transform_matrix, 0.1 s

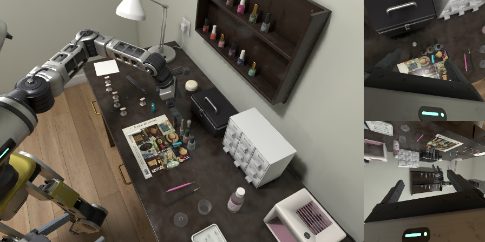R 365 -70 281, 30 85 -43, -95 23 -22, 110. L 429 484 176, 42 9 -90, 26 -97 2, 110. Camera 612 -190 889, -16 64 -75, 95 30 5
right matrix: 0.093 -0.948 0.304 0.365 -0.472 0.227 0.852 -0.070 -0.876 -0.223 -0.427 0.281; gripper: 0.110
left matrix: 0.868 0.260 0.423 0.429 0.244 -0.965 0.093 0.484 0.433 0.022 -0.901 0.176; gripper: 0.110

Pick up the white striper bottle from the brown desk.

right matrix: 0.093 -0.948 0.304 0.365 -0.473 0.227 0.852 -0.069 -0.876 -0.223 -0.427 0.280
left matrix: 0.869 0.276 0.410 0.427 0.251 -0.961 0.114 0.488 0.426 0.004 -0.905 0.174
